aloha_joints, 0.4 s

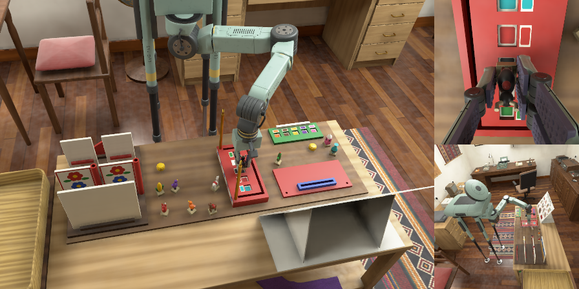R joints -75 98 91 112 83 86 -40, 663 154 817, 1 1 -100, 6 -100 -1, 21. Torso joints 613. Base. Camera 1439 -100 1782, -66 14 -74, 15 99 5
[-1.315, 1.717, 1.585, 1.951, 1.449, 1.503, -0.697, 0.18, 0.613, 0.000, 0.000, 0.000]

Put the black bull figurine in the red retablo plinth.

[-1.315, 1.709, 1.591, 1.947, 1.450, 1.499, -0.690, 0.00, 0.613, 0.000, 0.000, 0.000]
